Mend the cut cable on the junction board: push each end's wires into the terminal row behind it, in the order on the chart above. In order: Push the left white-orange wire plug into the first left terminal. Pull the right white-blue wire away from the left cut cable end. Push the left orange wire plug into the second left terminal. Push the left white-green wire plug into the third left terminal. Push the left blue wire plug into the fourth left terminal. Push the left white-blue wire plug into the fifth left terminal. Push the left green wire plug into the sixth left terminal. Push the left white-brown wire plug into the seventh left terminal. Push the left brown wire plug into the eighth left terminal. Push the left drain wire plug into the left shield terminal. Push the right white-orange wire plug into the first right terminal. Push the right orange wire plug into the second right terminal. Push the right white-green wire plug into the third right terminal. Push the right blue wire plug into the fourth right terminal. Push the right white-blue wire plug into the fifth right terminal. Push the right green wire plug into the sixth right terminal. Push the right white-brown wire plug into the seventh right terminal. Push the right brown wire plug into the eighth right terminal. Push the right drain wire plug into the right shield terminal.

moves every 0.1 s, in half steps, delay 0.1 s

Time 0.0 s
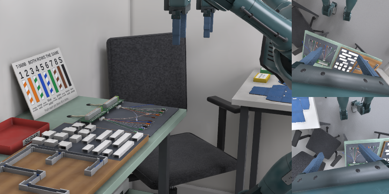C517 R557575682501600500478500402110e609531734 L524565604500600500479500402110e542521532

hold
B504501499
B513505495
B526511490
B539516485
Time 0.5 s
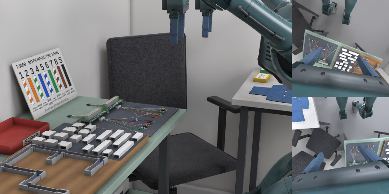C517 R554575682501600500478500403110e607531734 L521565604499600500478500402110e540521532

B549519481
B556521479
B560523478
B560523478
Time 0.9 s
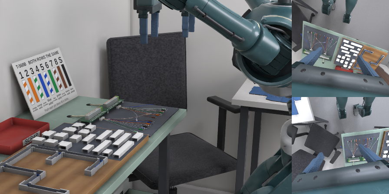C517 R536575683501600500472500404110e594531732 L499565607500600500473500404110e516521534

B556522479
B550519481
B541516484
B529511488
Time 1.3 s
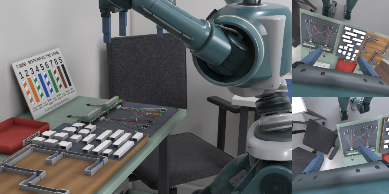C517 R516575685501600500467500406110e576531730 L475565611500600500467500405110e487521537

B515506494
hold
hold
hold
